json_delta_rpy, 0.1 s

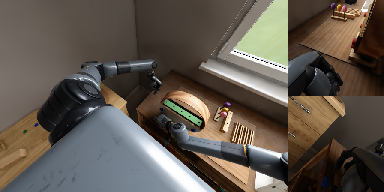R 333 89 42, 14 5 -99, 20 98 8, 21, tips 17 21 107, 26 72 109, 6 44 75, -13 40 67. L 491 256 104, -55 -18 -82, -66 70 28, 0, tips 24 -44 81, 24 -48 124, 6 -44 75, -13 -40 67. Base. Head 40 58. Camera 104 44 735, 41 34 -84, 64 -77 0

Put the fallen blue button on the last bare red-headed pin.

{"right": {"position": {"x": 0.0, "y": 0.1, "z": -7.0}, "rotation": {"roll": 0.0, "pitch": 0.0, "yaw": 1.5}}}
